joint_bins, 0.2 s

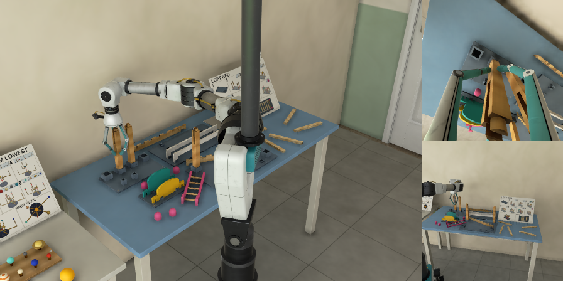R joints 77 50 -75 48 -99 86 -62, 652 -461 111, 0 0 -100, -50 -87 0, 19, tips 0 -10 201, 16 10 201, -16 10 201. Torso joints 377. Base. Camera -216 1224 1296, 21 -83 -52, -97 -25 0

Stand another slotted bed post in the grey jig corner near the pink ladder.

137 134 129 140 128 139 134 6 128 128 128 128 128 128 128 128 128 128 128 128 128
